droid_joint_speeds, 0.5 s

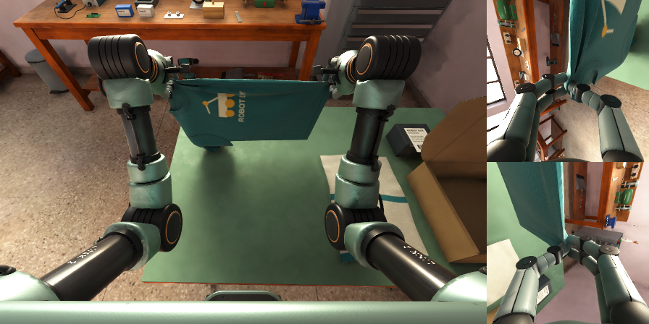R joints 35 -1 114 -2 -101 -1, 646 -233 326, 75 0 -67, 67 0 75, 0, tips 0 -5 142, 12 6 144, -12 6 145. L joints 35 -9 113 -8 -99 -2, 649 196 324, 74 -2 -67, -67 -2 -74, 0, tips 0 7 143, 12 -9 145, -12 -8 145. Torso joints 704. Base. Head 0 54. Camera 128 0 675, 58 0 -81, 0 -100 0

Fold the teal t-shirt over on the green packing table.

[-0.48, -0.02, 0.40, -0.02, -0.02, -0.02, 1.00, 0.000, 0.000, 0.000, 0.000, 0.000, 0.000, 0.000, 0.000, 0.000, -0.47, -0.01, 0.40, 0.07, -0.03, -0.01, 1.00, 0.000, 0.000, 0.000, 0.000, 0.000, 0.000, 0.000, 0.000, 0.000, 0.000, 0.000, 0.000, 0.000, 0.00, 0.00]
